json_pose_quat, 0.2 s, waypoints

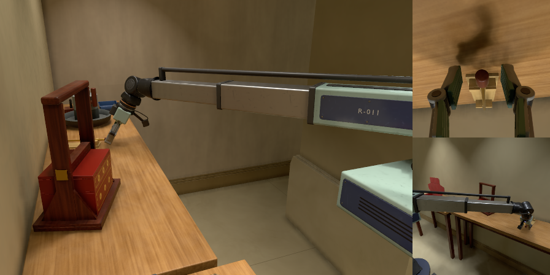R 886 655 28, 12 49 -86, -97 24 0, 46. Camera -361 736 440, 88 -34 -32, -36 -93 1
{"arm": {"position": [0.886, 0.655, 0.028], "rotation": [0.205, -0.596, 0.759, 0.163], "gripper": 0.046}}

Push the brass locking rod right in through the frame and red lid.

{"arm": {"position": [0.886, 0.656, 0.028], "gripper": 0.006}}
